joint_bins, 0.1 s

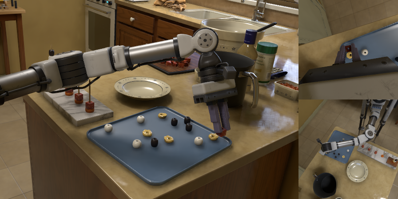R joints -9 91 72 60 77 88 48, 833 -322 57, -8 -46 -89, -98 18 0, 18. Torso joints 566. Camera 142 -720 466, 66 63 -41, 71 -70 7

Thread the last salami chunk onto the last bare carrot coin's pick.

113 128 126 147 127 126 113 32 128
